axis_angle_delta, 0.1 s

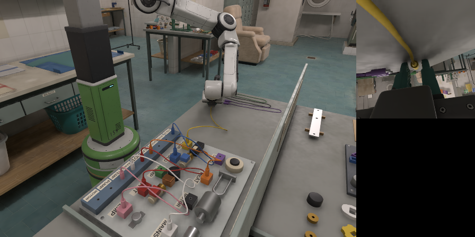R 597 156 18, -28 71 -64, -93 -37 0, 22. Base. Camera 1000 -837 535, -45 73 -50, 85 52 -1

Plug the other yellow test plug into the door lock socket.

position: 0.0 0.0 -0.1; gripper: 0.0
base: 0.0 0.0 0.0
